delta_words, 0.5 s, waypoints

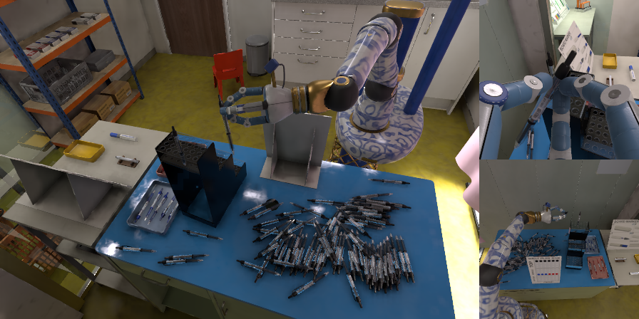R -57 396 522, -99 14 5, 12 58 81, 6, tips 0 -16 146, 7 5 144, -6 6 147. Base. Camera 858, -5 73 68, 100 7 0

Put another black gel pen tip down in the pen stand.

R left 87 up 4 near 1 tipaway 32 ccw 14 tipleft 15 close 6t500505498i498498499m506494496 B500500500
